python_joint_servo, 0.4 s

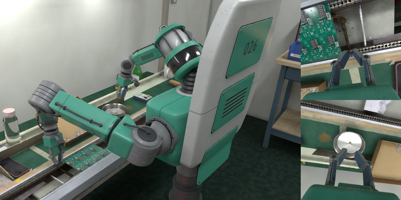R joints 120 23 37 78 -57 -52 35, 653 -271 145, 21 1 -98, -2 100 0, 24. L joints 109 20 33 80 -46 -58 35, 544 256 16, -20 -1 -98, -6 100 0, 13. Torso joints 253. Base. Camera -516 961 908, 56 -72 -42, -77 -63 6
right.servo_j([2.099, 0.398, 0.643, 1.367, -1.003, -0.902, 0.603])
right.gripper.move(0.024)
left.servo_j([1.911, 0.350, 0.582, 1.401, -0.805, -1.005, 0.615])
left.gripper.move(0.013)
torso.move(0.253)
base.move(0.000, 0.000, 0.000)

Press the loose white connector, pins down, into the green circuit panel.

left.servo_j([1.924, 0.348, 0.570, 1.425, -0.822, -0.971, 0.635])
left.gripper.move(0.009)
